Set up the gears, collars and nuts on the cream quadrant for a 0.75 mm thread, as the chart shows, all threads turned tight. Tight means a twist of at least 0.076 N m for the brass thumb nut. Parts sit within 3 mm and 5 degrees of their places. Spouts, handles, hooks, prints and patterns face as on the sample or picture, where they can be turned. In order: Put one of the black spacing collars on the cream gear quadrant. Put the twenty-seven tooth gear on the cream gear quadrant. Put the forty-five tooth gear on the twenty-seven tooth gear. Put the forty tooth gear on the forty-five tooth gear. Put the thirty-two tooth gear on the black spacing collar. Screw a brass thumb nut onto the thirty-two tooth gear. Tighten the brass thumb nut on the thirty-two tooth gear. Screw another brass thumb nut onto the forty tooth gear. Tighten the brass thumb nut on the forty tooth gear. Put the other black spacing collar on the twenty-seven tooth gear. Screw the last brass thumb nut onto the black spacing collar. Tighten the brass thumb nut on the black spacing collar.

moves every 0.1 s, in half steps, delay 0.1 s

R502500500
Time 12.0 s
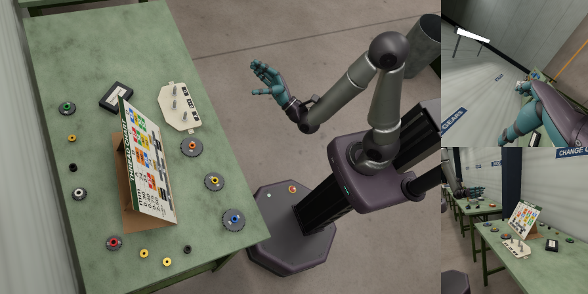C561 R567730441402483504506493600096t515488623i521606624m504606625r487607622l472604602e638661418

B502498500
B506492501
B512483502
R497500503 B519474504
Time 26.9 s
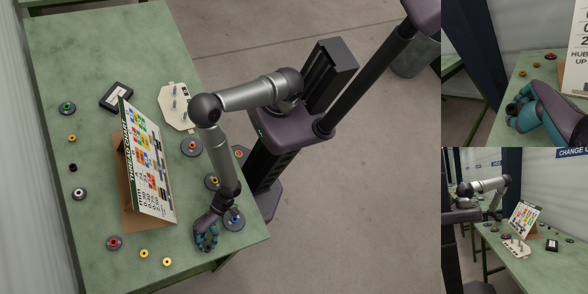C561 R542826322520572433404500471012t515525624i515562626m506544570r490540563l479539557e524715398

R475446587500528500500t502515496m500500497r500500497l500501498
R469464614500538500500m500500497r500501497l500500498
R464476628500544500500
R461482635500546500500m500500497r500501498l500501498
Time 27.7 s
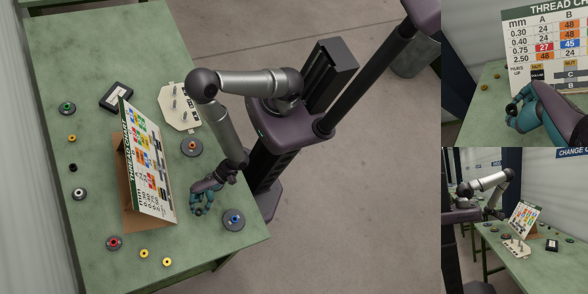C561 R530816358492572431401501512012t515525624i515562626m507544564r490541558l478541552e519708414

R461486637500546502500
R461486635500546500500r499502499e480500574
R461486635500546500500
R461486635500546500500
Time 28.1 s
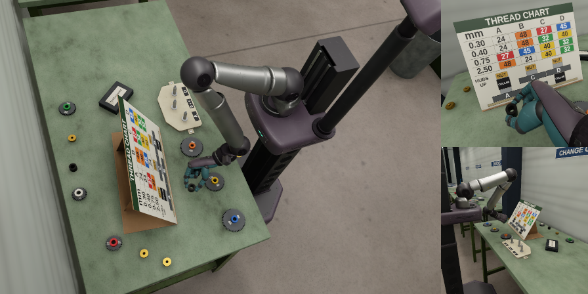C561 R523814380474572435407500537013t515525624i515562626m507545562r490543556l478541551e515708425

R461486635500546500500
R461486633500546500500
R463486634500548500500
R465486634502548500500
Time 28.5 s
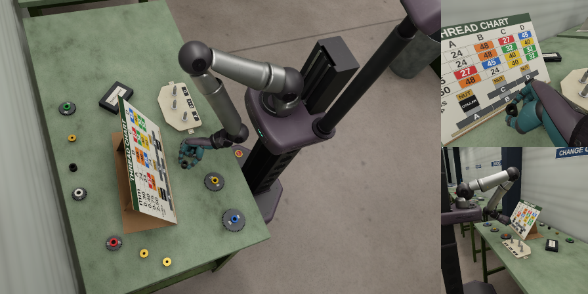C561 R515811402459572444420501560013t515525624i515562626m507545562r490543556l478541551e514705438

R468486632502548500500
R470486631502550500500
R474486630500548500500
R478486630500546500500
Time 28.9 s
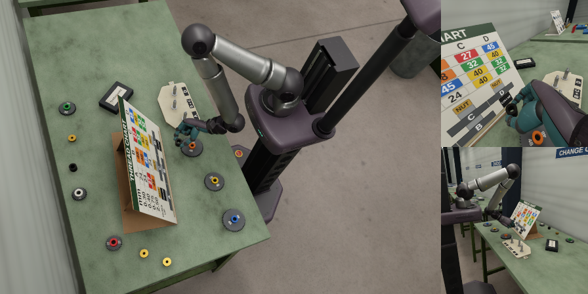C561 R509809424445572458439500579013t515525624i515562626m507545562r490543556l478541551e517700451

R482486631500544500500e531466580
R485486635500542500500
R489486636500542500500
R493486639500542500500
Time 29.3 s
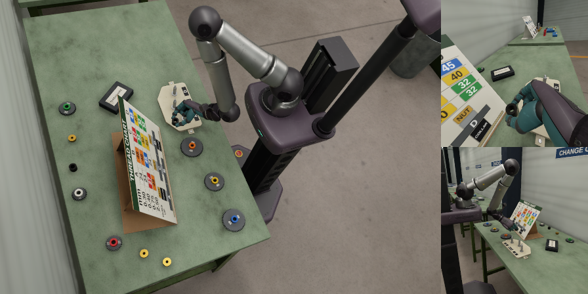C561 R506807446437572472460500592013t515525624i515562626m507545562r490543556l478541551e522694464

R499486638500544500500
R503486638502546500500
R506486635502546500500
R507490627502546500500
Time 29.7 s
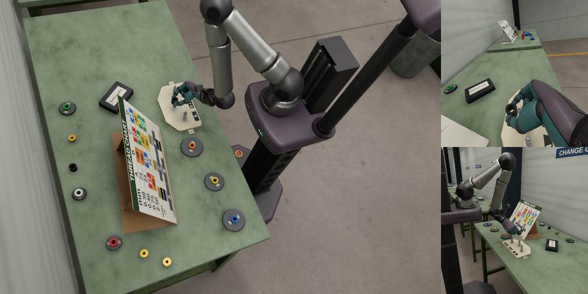C561 R505805469432572489484500599013t515525624i515562626m507545562r490543556l478541551e530688473

R504500606500540500500
R503514578500526500500
R502520547500514500500
R504516523
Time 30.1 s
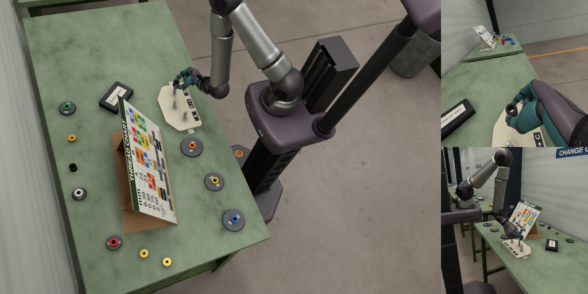C561 R505806487431572503504500600013t515526624i515562626m507545562r490543556l478541551e533687478

R503508509
hold
hold
hold
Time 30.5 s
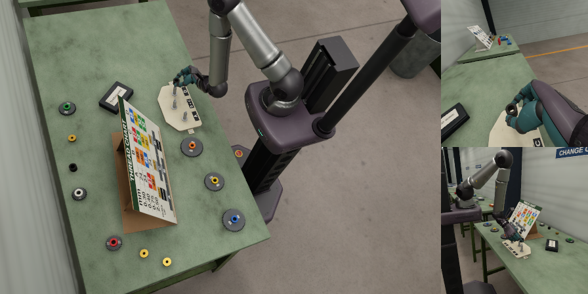C561 R505808489431572504506500600013t515525624i515562626m507545562r490543556l478541551e532688479

hold
hold
R502498498
R503498496
Re503502507
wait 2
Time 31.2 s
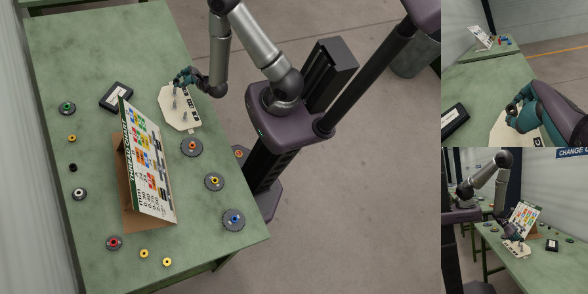C561 R505807488431572504506500600013t515525624i515562626m507545562r490543556l478541551e532689479

Rt503515496
hold
R502500500
R502508500
